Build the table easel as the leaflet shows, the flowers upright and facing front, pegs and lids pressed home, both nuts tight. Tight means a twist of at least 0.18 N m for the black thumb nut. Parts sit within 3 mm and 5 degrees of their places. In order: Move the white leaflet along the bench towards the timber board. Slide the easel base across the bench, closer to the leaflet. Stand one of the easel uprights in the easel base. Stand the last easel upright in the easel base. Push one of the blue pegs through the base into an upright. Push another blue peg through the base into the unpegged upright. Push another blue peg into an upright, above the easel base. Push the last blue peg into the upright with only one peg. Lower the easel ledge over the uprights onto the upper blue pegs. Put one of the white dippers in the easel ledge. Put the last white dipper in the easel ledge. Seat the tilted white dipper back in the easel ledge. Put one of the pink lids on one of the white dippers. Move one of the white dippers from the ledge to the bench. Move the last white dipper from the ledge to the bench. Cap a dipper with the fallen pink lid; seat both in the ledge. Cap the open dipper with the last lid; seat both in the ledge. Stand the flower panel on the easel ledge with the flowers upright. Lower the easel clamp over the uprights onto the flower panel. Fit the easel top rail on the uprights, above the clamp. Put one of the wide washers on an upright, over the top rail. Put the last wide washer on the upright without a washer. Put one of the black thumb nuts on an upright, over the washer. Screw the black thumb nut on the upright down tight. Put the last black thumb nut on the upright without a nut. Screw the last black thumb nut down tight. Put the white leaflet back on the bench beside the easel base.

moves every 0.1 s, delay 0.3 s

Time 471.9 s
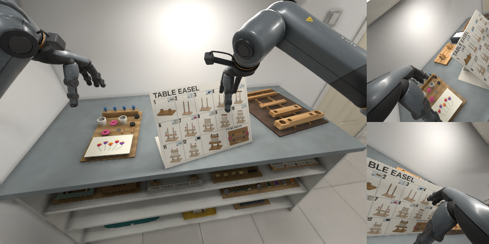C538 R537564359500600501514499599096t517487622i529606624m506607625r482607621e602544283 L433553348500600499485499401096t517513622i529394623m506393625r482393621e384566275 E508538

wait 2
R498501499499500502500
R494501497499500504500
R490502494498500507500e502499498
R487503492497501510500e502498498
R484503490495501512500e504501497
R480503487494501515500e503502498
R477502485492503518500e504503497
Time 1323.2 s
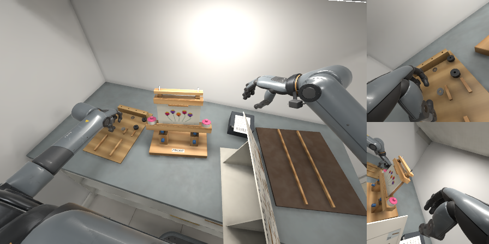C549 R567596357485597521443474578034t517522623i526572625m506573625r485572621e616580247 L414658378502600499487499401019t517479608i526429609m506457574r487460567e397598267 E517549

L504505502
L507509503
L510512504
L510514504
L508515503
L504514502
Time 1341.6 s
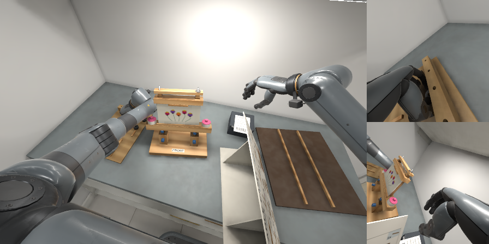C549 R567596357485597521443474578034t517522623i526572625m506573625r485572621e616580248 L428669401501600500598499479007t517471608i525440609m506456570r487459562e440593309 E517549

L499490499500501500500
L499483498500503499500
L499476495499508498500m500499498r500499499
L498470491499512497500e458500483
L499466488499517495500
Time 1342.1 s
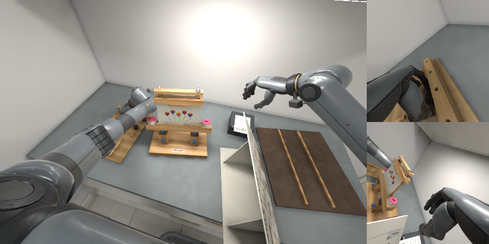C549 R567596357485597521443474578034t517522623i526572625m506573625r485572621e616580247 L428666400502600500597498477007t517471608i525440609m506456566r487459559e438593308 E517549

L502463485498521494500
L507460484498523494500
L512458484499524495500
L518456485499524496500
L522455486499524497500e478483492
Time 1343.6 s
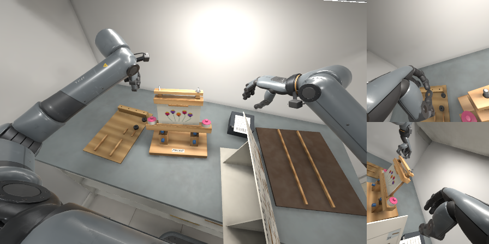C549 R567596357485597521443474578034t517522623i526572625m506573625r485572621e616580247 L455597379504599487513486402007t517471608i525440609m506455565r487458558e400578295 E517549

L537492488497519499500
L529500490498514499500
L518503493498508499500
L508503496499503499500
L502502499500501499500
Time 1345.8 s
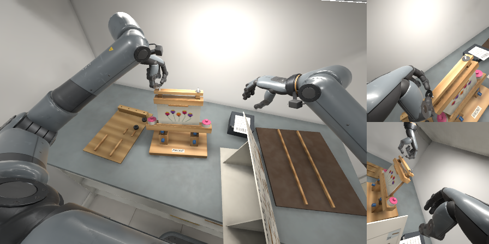C549 R567596357485597521443474578034t517522623i526572625m506573625r485572621e616580247 L479590370503598480467482407007t517471608i525440609m506455565r487458558e407576303 E517549

L500504499
L500503499
L500504499
hold
L500503499
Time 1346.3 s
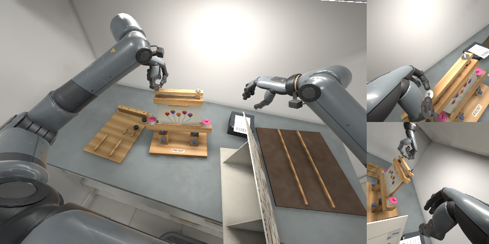C549 R567596357485597521443474578034t517522623i526572625m506573625r485572621e616580247 L479591370501598480467481407007t517471608i525441608m506455565r487458558e407576303 E517549

Lt501495498
hold
hold
L500499500
L500497501
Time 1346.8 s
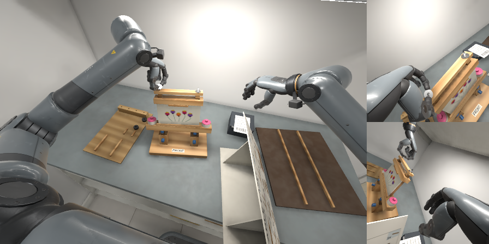C549 R567596357485597521443474578034t517522623i526572625m506573625r485572621e616580247 L479592370501598480467481407006t517471608i525442607m506455565r487458558e407577303 E517549

L500494501
L500492501
L500492501
L500494501
hold
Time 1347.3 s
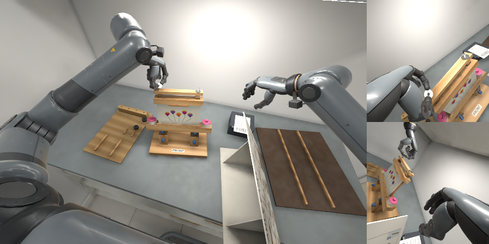C549 R567596357485597521443474578034t517522623i526572625m506573625r485572621e616580247 L479590370501598480467481407006t517470608i525441608m506455565r487458558e407576303 E517549

hold
hold
L500500500498499499500
L500500500497498498500
L500500501495497497500
L499501501492495497500
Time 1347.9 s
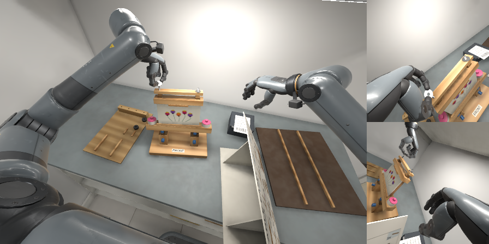C549 R567596357485597521443474578034t517522623i526572625m506573625r485572621e616580247 L479588370501598480467481407006t517470608i525441608m506455565r487458558e408575304 E517549

L498501501489493495500
L499500501488493494500
L499501501488493494500
L499501501488492495500
L499501501489492495500
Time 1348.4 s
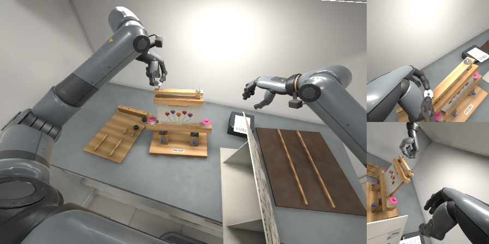C549 R567596357485597521443474578034t517522623i526572625m506573625r485572621e616580247 L479588370509594468473471408006t517470608i525441608m506455565r487458558e410576305 E517549

L499501500489492494500e499495502
L498501500489493495500e495490501
L498501501491494496500
L499500500494496497500
L500500500496498498500
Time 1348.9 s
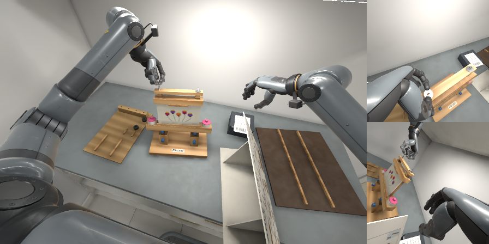C549 R567596357485597521443474578034t517522623i526572625m506573625r485572621e616580247 L479588370525583450482453414006t517470608i525441608m506455565r487458558e412575307 E517549

hold
hold
hold
L500501500498499499500
L501502500495499498500i500502500
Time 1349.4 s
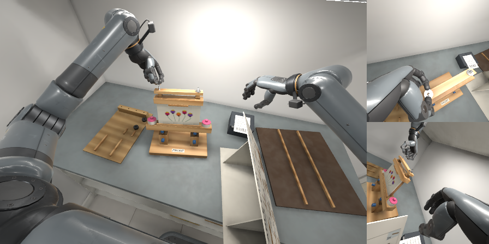C549 R567596357485597521443474578034t517522623i526572625m506573625r485572621e616580247 L479588370532576443485444418006t517470608i525441608m506455565r487458558e412574308 E517549

L501503500495500498500
L501504499497500499500
L500503499
hold
hold
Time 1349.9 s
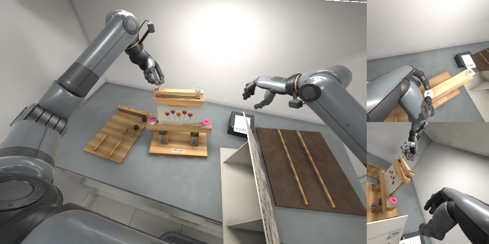C549 R567596357485597521443474578034t517522623i526572625m506573625r485572621e616580247 L479589370534571439485440421006t517470608i525441609m506455565r487458558e413574308 E517549

hold
L500501500499500500500
hold
L501502499
L500504499500500501500
L500504499
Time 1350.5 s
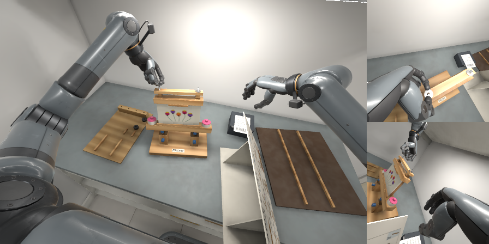C549 R567596357485597521443474578034t517522623i526572625m506573625r485572621e616580247 L479590370534571438485439422006t517470608i525441609m506455565r487458558e413575308 E517549

L500503499500500501500
L500503499
L500502499
hold
hold
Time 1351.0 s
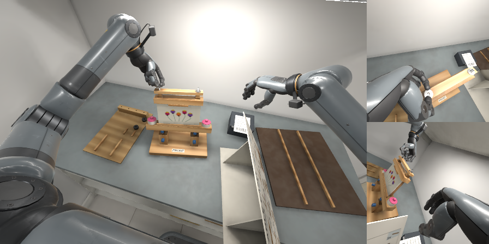C549 R567596357485597521443474578034t517522623i526572625m506573625r485572621e616580247 L479592369533571438485439422006t517470608i525441609m506455565r487458558e413575308 E517549

L500500500
L500501500499500501500
Le499496501
L501502499499500500500e496494500
L501503499498500499500e496494500
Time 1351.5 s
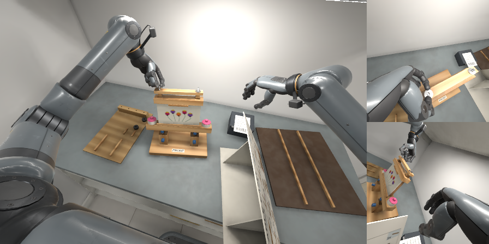C549 R567596357485597521443474578034t517522623i526572625m506573625r485572621e616580247 L479592369533571438486439422006t517470608i525441609m506455565r487458558e413575308 E517549

L500503500e497495500
L500503500499500500500e498497500
L500502499
hold
hold
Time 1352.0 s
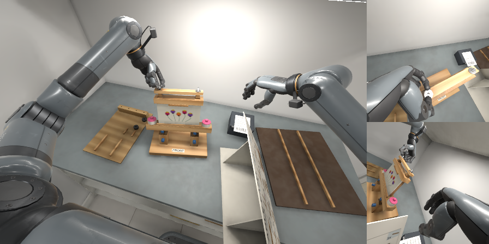C549 R567596357485597521443474578034t517522623i526572625m506573625r485572621e616580247 L479593369533569436485437424006t517470608i525441608m506455565r487458558e412572309 E517549

Lt501497499
L500502499t500501500i500501500
Li500499500
Lt500502499i500497500
Lt500502500i500496501
Lt500503500i500495501
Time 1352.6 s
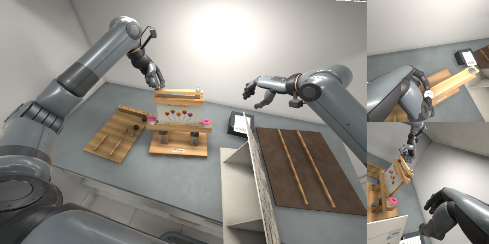C549 R567595357485597521443474578034t517522623i526572625m506573625r485572621e616580247 L479593369533569436486437424006t516472608i525442607m506455565r487458558e412572308 E517549

Lt501503500i501490502m500501504r500501503
Li501489503m500500506r500501505
Lt501500500i501490503m500500506r500501505
Lm500500505r500501505
Li500501500m500501504
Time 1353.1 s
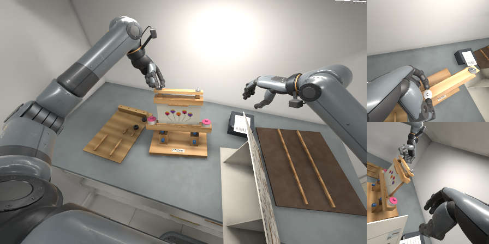C549 R567595357485597521443474578034t517522623i526572625m506573625r485572621e616580247 L479593369533569436486437424013t517475608i525437607m506456567r487458560e412572309 E517549

hold
Lm500500502r500500501
hold
Li500501500
L500499500
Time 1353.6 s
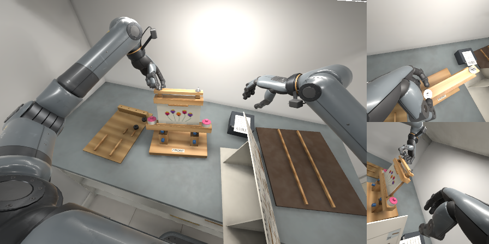C549 R567595357485597521443474578034t517522623i526572625m506573625r485572621e616580247 L479594369533569436486436424015t517475608i526431609m506456574r487460566e412572308 E517549

L500497500
L499493501
L497488501501499499500
L490485499502499498500
L479486495503499498500
L470490490
L466495486
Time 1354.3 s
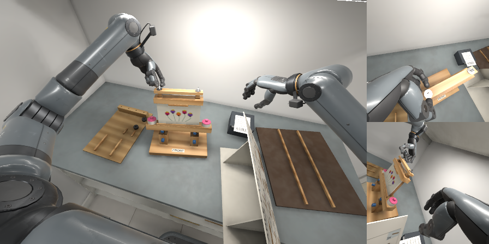C549 R567596357485597521443474578034t517522623i526572625m506573625r485572621e616580247 L479591369534569436486437424014t517475608i526432609m506456575r487460566e412571309 E517549

L470498487499501501500
L480499491497501502500e489491492
L490500495496501502500e494490497
L497500498
hold
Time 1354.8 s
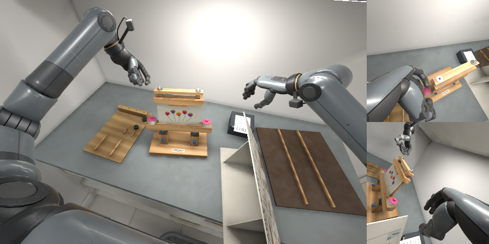C549 R567595357485597521443474578034t517522623i526572625m506573625r485572621e617580248 L464586364535570438485439422014t517475608i526432609m506456575r487460566e401569301 E517549

hold
hold
Lt500501501i500499502m500500501
Lt499506508i501491510m500499512
Lt499520514i502477515m500486533
Lt500529514i503469512m500456546
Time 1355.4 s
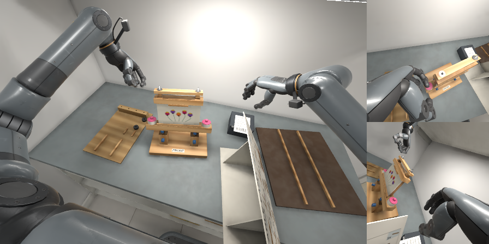C549 R567596357485597521443474578034t517522623i526572625m506573625r485572621e616580247 L461586363533569435486436424014t517475608i526432609m506456575r487460566e400567300 E517549

Lt500530506i502475504m500442535
Lm500453515
Lt500509497i501494498m500474501
Lt500504499
hold
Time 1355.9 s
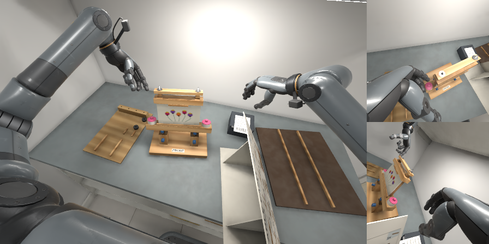C549 R567596357485597521443474578034t517522623i526572625m506573625r485572621e616580247 L462586363533569435486436425078t517504624i528400625m506418623r487460566e400567300 E517549

Lm500499500
hold
hold
L498504500502500501500t500494502i499510502m500506501
L495508500504498501500t500489502i498516501m500512500
L491515500507496501500t500488502i499515501m500512500
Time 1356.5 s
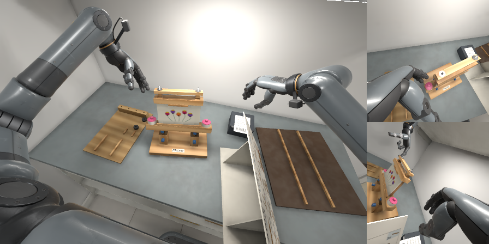C549 R567596357485597521443474578034t517522623i526572625m506573625r485572621e616580247 L462586363533569435486436424096t516513622i529394623m506393624r487460566e400567300 E517549

L486523499510494501500t500488501i499511500m500511500
L483530499512493501500t500490500i499511500m500512500
L481533500514492502500t500492499i499512500m500512500
L481534500514491503500t500491500i499511500m500512500
L481534500514491503500t500490500i500505500m500512500
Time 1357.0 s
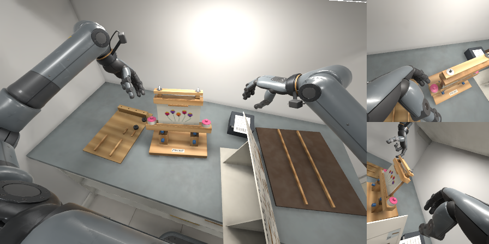C549 R567596357485597521443474578034t517522623i526572625m506573625r485572621e616580247 L457595363536577447492446416072t517499624i527413625m506407625r487460566e394568293 E517549

L481534502514491504500t500489500i500505500m500511500
L481535503513490505500t500491500i500504500m500505500
L483536503511490506500t500501500i500503500
L485536504510490507500t500497499i500505499m500504499r500500498
L486536506509489508500t500497500i500501500m500501500r500500501
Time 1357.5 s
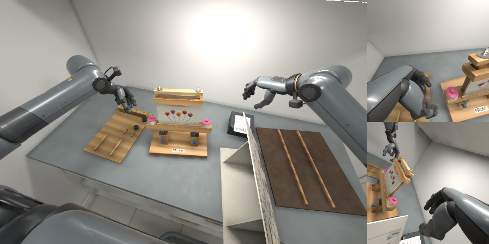C549 R567596357485597521443474578034t517522623i526572625m506573625r485572621e616580247 L446614365538589476510470405041t517484624i526425625m506426625r487460566e386573276 E517549

L487536507507488509500t500496500i500501500m500501500r500500501
L490533508505487509500t501493499i500502499m500502499r500500498
L493531509504486509500t500499500i500499500m500501500r500500501
L495528509502486509500m500499500r500500501
L498525509500486509500
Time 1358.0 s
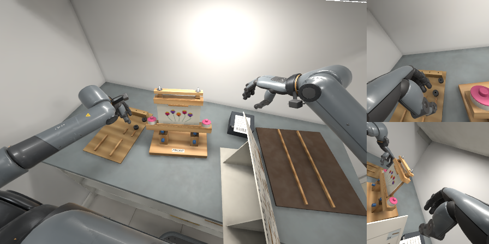C549 R567596357485597521443474578034t517522623i526572625m506573625r485572621e616580247 L438634369527596497533488406034t517480624i526429625m506428624r487460567e386582268 E517549

L500521508498486509500
L502518507497486509500
L503514506497487508500
L503511505498489506500
L502507503498492504500
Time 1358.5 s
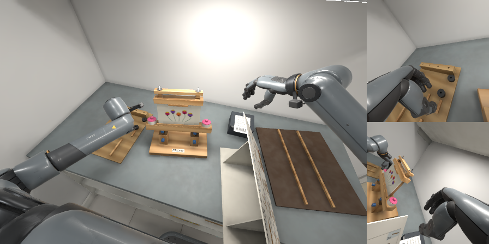C549 R567596357485597521443474578034t517522623i526572625m506573625r485572621e616580247 L436648374510599503558496419034t517479624i526428625m506428624r487460567e396593274 E517549

L501503501499495503500
L501501500
hold
L500500500
hold
